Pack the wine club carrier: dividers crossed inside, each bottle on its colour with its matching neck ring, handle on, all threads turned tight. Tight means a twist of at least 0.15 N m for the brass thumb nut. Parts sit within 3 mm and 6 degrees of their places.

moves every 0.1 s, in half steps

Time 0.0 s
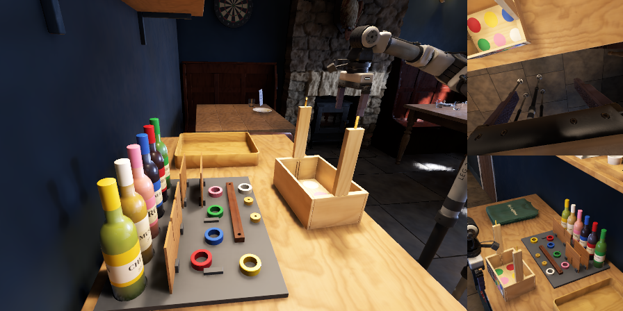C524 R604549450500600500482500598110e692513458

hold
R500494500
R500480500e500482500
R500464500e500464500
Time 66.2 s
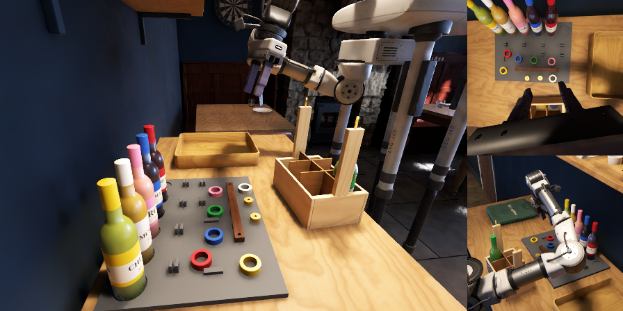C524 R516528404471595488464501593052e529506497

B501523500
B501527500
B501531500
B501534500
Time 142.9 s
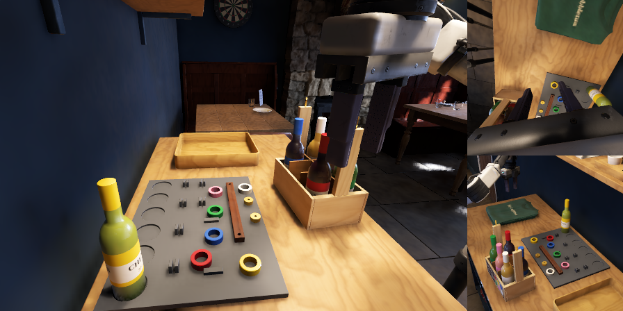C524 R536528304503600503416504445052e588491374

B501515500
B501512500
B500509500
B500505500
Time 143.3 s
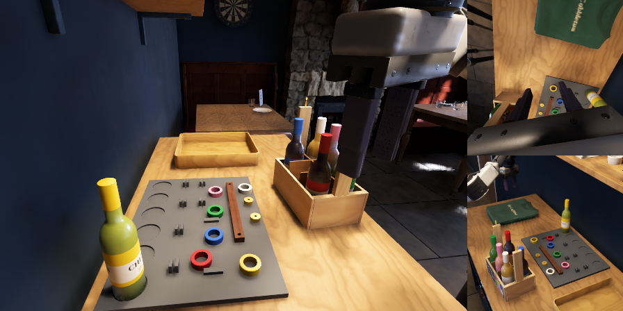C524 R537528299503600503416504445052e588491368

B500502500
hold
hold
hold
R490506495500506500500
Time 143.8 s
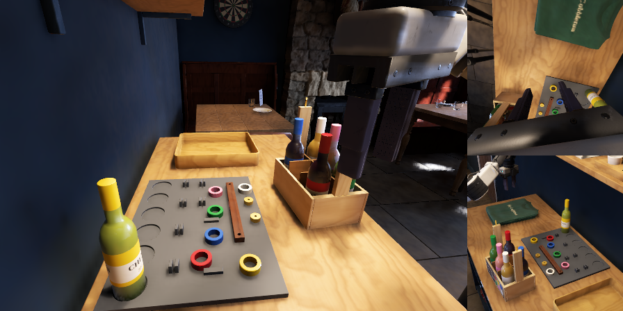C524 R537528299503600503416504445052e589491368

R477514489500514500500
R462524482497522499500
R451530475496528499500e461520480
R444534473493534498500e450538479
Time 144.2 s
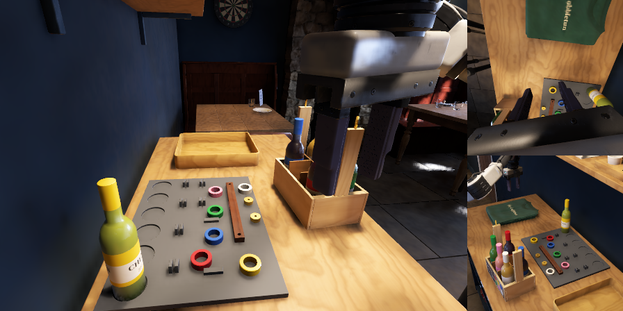C524 R531532297504600502411504455052e583493364

R439536471491538499500e454536478
R437536471491538499500e462524475
R436536476492538501500e468518475
R434532481490538501500e471518478
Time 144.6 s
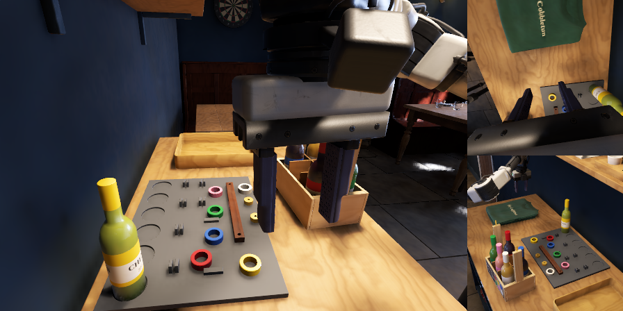C524 R517540290504600494401503484052e574499359

R431530486490536501500e474518480
R432524492490536501500e476516479
R431520497492538503500e478516480
R432516505491538503500e482514485
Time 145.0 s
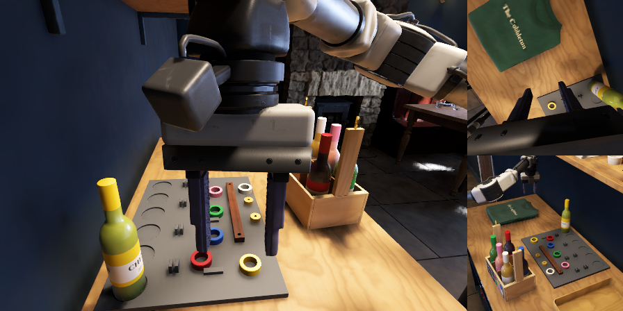C524 R502546288501599486401503511052e569503355

R434512513491536503500e488512489
R437506520491536505500e491510493
R439500526493538505500e494506494
R441496531494538506500e497502497
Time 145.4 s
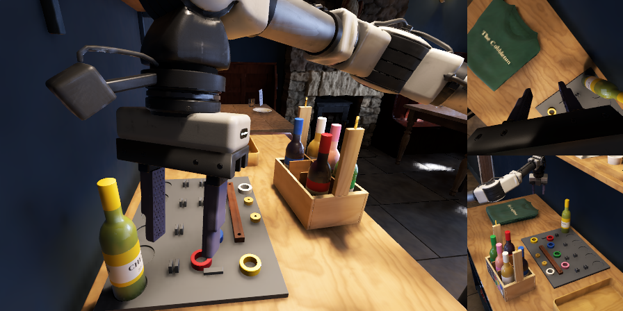C524 R489547292495598481407502537052e566505353

R443492537494536506500e499500498
R446488540494536506500
R447486542494536506500
R448488544494536506500
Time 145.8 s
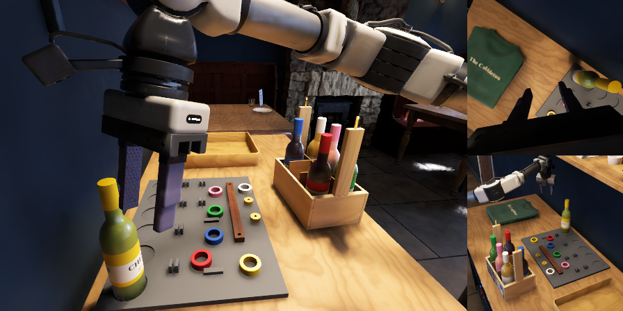C524 R477545300485597479420501560052e566505352

R451490547494536506500
R452492549494536508500
R450494550494536508500e499496496
R448498552496536508500
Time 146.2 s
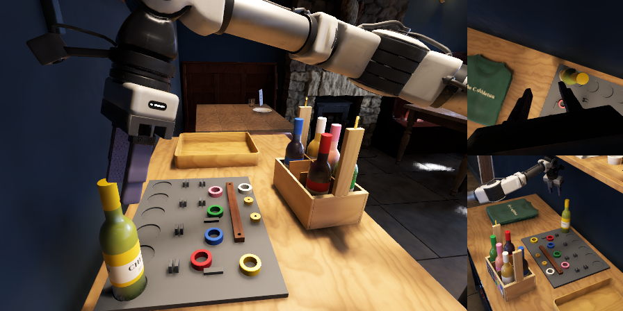C524 R467543310475595480439501579052e565506351

R447498553496536508500
R452502549498532507500
R458504544500526506500
R471504532499520504500
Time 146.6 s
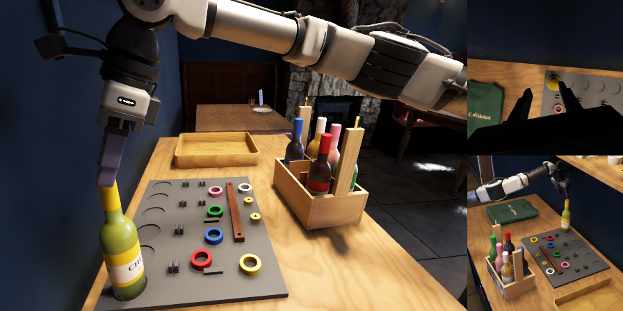C524 R457544320467593485458500591052e563507348

R481502519499514503500
R493500509
hold
hold
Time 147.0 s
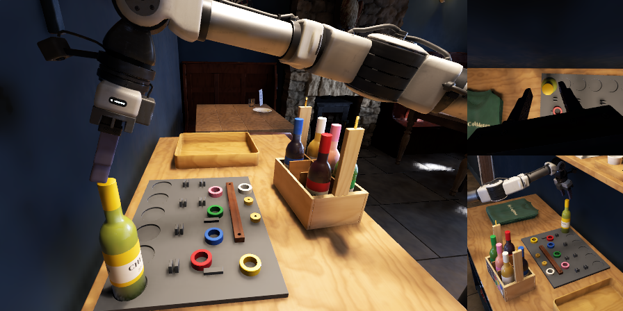C524 R454544323465593486464500593052e562508347

R500500500
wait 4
R498500501
hold
hold
hold
R498514501
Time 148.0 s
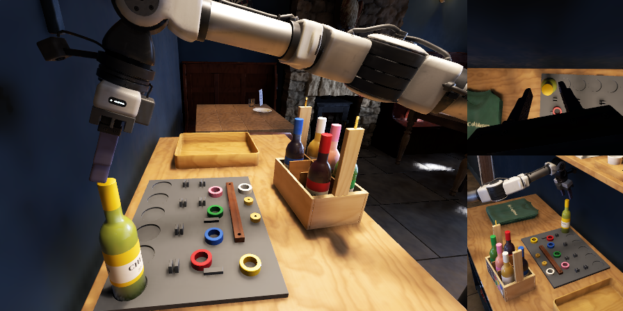C524 R454544323465593486464500593052e562508347

R494530502
R494548502e501516508
R498554501
R501544502
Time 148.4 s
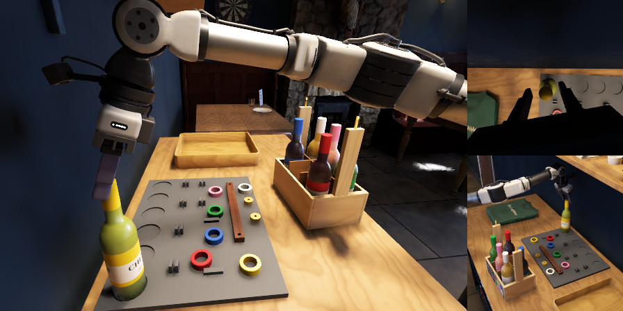C524 R453553323465593486464500593052e562511349

R501528502
R500514500
hold
hold
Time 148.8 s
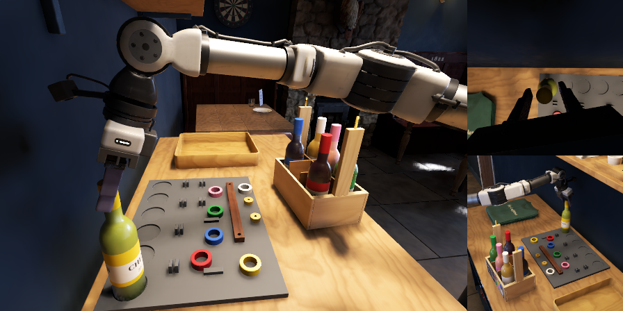C524 R453556323465593486464500593052e562513350

R500500500500500500460
R500500500500500500460
R500500500500500500460
hold
R500500500500500500463
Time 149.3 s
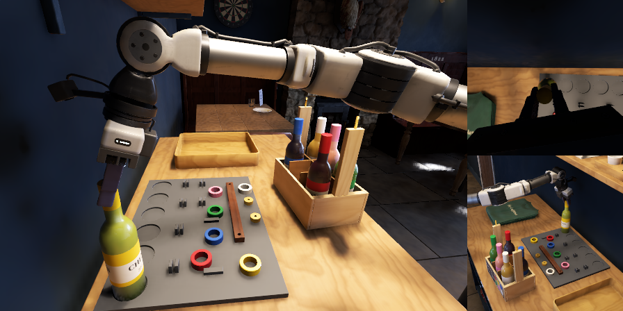C524 R453557323465593486464500593025e562513350

hold
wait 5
R500486500
R501474497
R507466489501502502500
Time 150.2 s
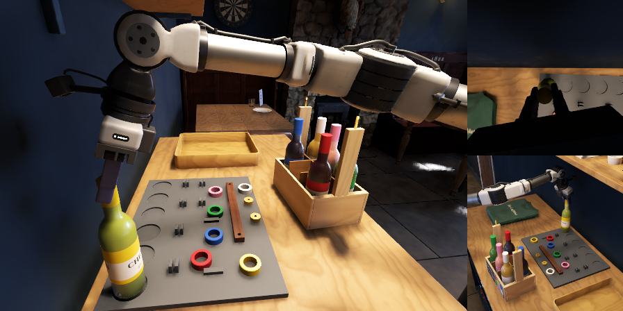C524 R453554323466593487464500593025e562512349

R518466479501508502500
R533462463500514500500e519462512
R547460447500520500500e526452514
R565462437500524500500e531460523
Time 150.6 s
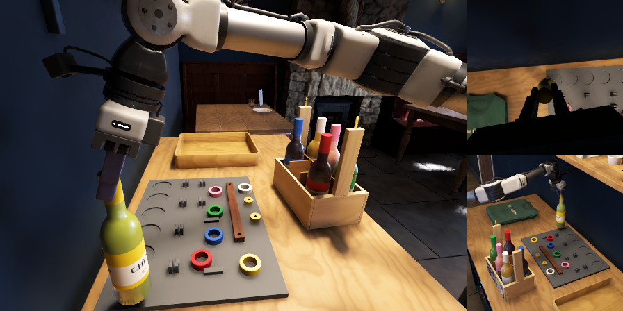C524 R459548316464593490473500596025e565505351

R577462435500526500500e529480528
R585460440500526500500e521498529
R589458447498524501500e521504531
R592450461498524501500e521502529
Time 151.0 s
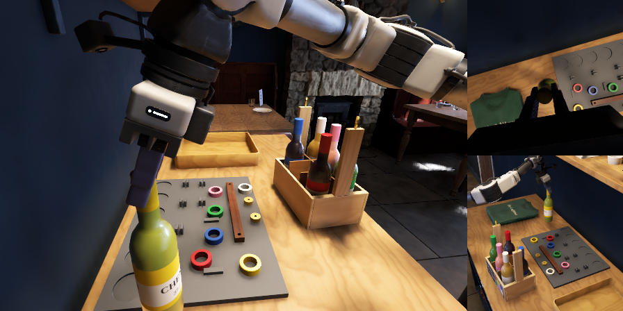C524 R479540302463593498493500600025e571503357

R591438476498522501500e526490525
R584426498500522500500e526492525
R576418518501518502500
R560418544501512502500
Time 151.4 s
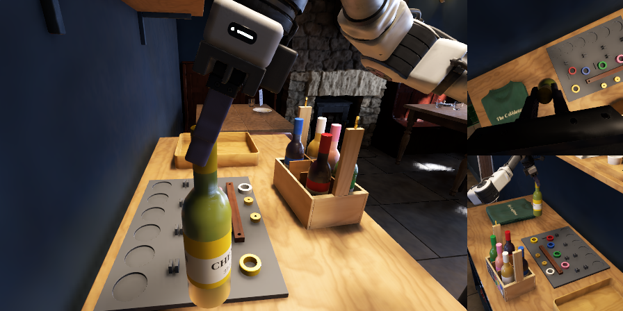C524 R496525303463593503507499600025e576501362

R546422564
R528432586498498501500
R518448598498492501500e548500540
R511472609500488500500e550512544
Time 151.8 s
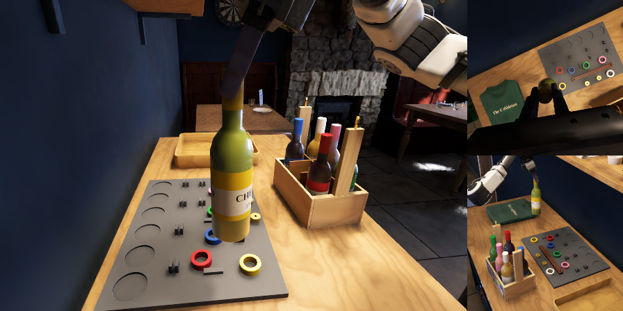C524 R501514321463593502505500600025e586498370

R512490610500486500500e548522545
R511510609500484500500e553526547
R512524606500484500500e554526545
R511532604500484500500e548534540
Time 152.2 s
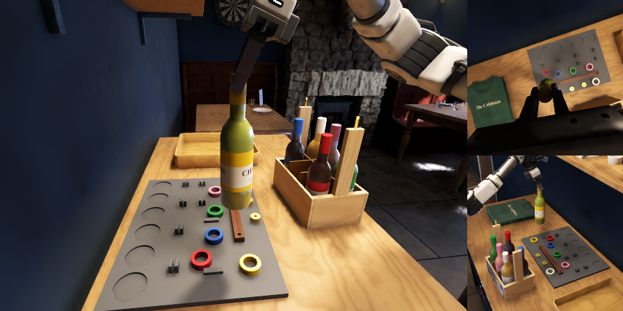C524 R503516341462593498495500600025e596503379

R512538600500486500500e542542536
R509540599500486500500e537544532
R509542599499486498500e533542527
R511544598499484498500e531540523
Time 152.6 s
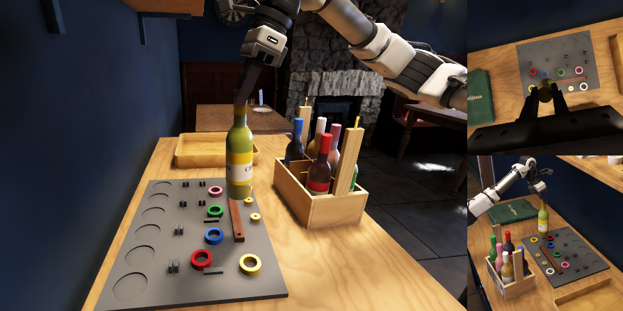C524 R505527364463593494483500598025e604513386

R511544596500486500500e528542520
R510538588500488500500e524536515
R509532573500488500500e514526510
R505522551500492500500e508516506
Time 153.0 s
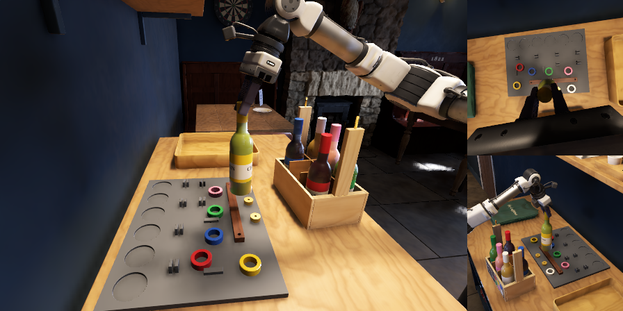C524 R507536382464593491473500596025e609520390

R502510531500494500500e505506502
R503502514e504498501
hold
hold
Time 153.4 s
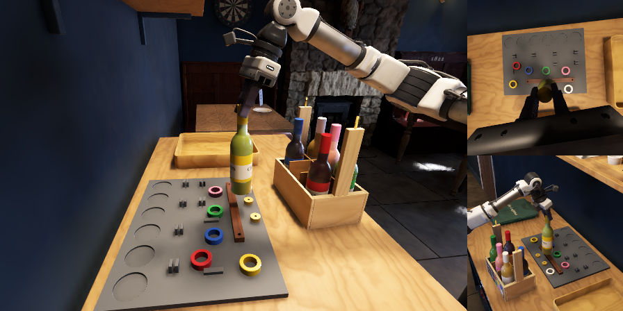C524 R507537385464593490472500596025e610521390

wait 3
R502494499
R502492499
hold
hold
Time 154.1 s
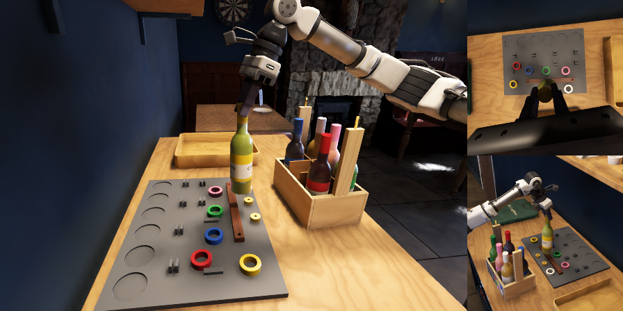C524 R507537385464593490472500596025e610521390

hold
B500502500
B500507500
B500516500
B501525500
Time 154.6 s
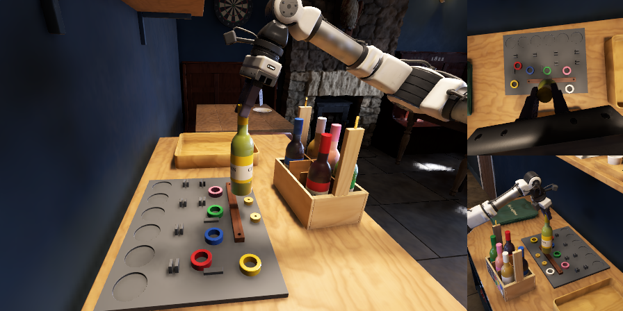C524 R507537382464593490472500596025e610521387

B501531500
B501536500
B501538500
B501539500
